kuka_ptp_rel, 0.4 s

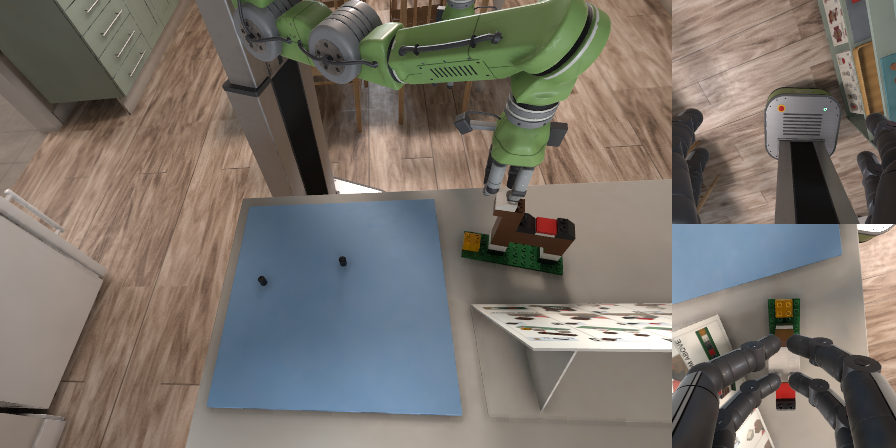R joints 13 5 74 32 122 145 11, 555 -304 1065, 0 0 -100, -15 99 0, 4, tips 19 -10 147, 18 10 147, -18 11 147, -18 -11 147. L joints -15 -47 80 77 123 143 -131, 369 118 988, 0 0 -100, 0 -100 0, 126, tips 18 74 147, 18 -74 147, -18 -74 147, -18 74 147. Torso joints 815. Base. Camera 526 -744 1565, -33 46 -83, 90 42 -13

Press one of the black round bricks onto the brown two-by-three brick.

R: PTP_REL {A1 0.16, A2 0.63, A3 1.20, A4 -1.27, A5 -0.96, A6 1.20, A7 -1.12}
R: GRIP(24.7)
R: SET_thumb({thumb_x 0.0, thumb_y -11.6, thumb_z 0.0})
R: SET_index({index_x 0.0, index_y 11.2, index_z 0.6})
R: SET_middle({middle_x 0.0, middle_y 10.4, middle_z -0.1})
R: SET_ring({ring_x 0.0, ring_y -9.6, ring_z -0.8})
L: PTP_REL {A1 0.02, A2 -0.07, A3 -0.02, A4 0.09, A5 0.02, A6 -0.02, A7 0.00}
